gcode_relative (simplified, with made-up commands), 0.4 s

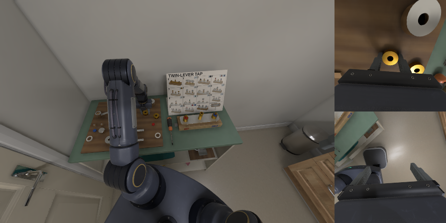R 331 -350 1287, 0 0 -100, 0 -100 0, 110. L 463 412 882, -1 1 -100, 46 -89 -1, 42. Base. Head 25 52. Camera 41 33 1584, 56 27 -78, 43 -90 0

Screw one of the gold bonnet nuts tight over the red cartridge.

T2 G91 G1 X0.3 Y-0.9 Z4.0 A0.1 B-0.1 C0.7 S32.1
